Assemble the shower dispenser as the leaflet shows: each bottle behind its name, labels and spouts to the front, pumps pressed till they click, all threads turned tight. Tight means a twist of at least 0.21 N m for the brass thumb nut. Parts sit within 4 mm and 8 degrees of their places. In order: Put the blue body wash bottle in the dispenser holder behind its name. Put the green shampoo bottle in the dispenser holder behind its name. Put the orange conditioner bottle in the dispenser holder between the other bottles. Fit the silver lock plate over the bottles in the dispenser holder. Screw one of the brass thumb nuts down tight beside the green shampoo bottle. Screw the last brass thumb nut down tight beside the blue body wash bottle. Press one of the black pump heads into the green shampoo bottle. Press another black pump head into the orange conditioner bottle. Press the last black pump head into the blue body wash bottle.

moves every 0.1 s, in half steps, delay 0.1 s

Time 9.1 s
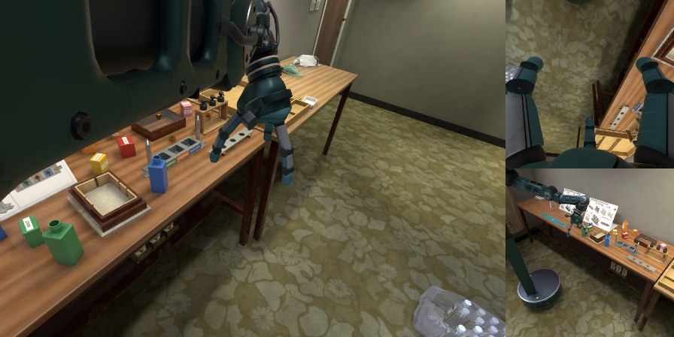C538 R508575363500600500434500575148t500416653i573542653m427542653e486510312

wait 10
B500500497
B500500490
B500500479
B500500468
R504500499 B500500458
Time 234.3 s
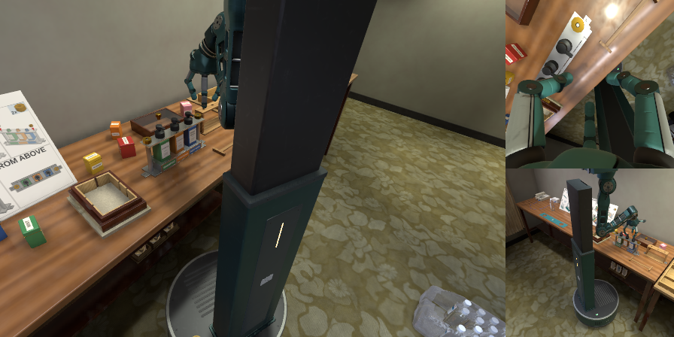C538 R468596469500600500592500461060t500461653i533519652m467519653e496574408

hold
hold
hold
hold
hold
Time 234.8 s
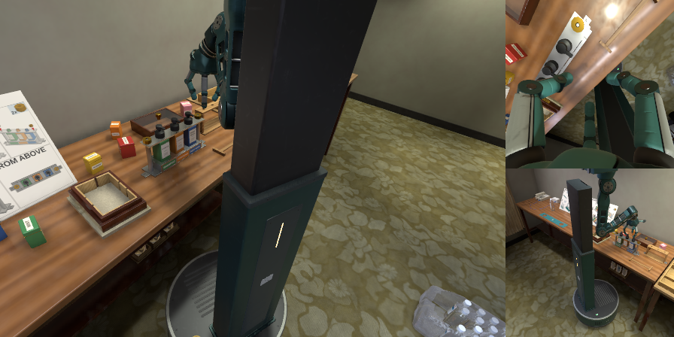C538 R468596469500600500592500461060t500461653i533519652m467519653e496574408

done
